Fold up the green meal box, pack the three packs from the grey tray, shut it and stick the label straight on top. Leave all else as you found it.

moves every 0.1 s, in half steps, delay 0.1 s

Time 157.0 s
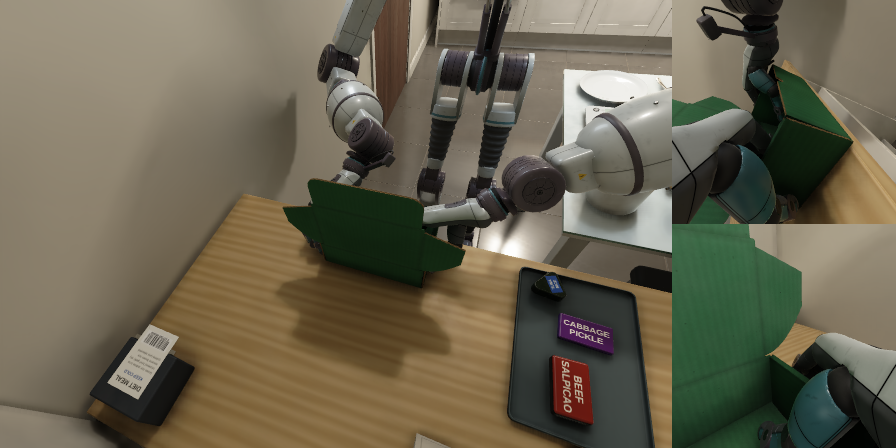C552 R481658361499580440406479474044t534530652i529593655m506594654e487633514 L529655340468583454591514462019t522461652i529421654m506423655e672566360

L493520498
L496520495502500499500t502479494i500511497
L498518494505500503500t502478493
L500518494506500505500i500513496m501510496
L500518494504500505500
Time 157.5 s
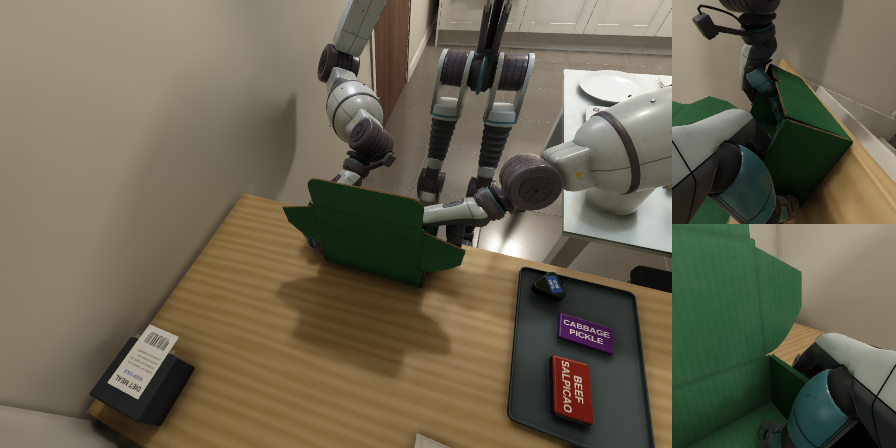C552 R481658361499580440406479474044t534530652i529594655m506594654e487633514 L529655341467583454591515462018t521462652i529422654m506424655e672566360

L500518494504500505500
L500518494504500505500
L500516494504500505500
L502516493504500507500
L502516491506500507500
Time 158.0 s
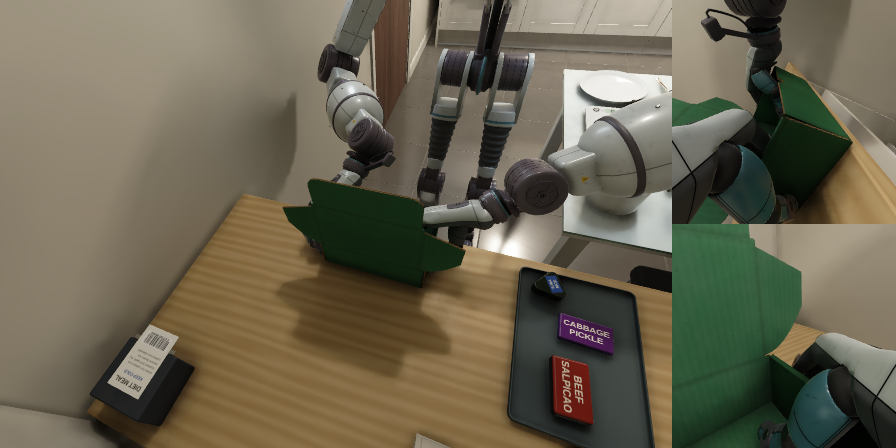C552 R481658361499580440406479474044t534530652i529594655m506594654e487633514 L529655340463581456590521462018t521461652i529421654m506422655e674568362

L502516491506500507500
L502516491504498505500t504480494m500513495
L502516493504498505500
hold
hold
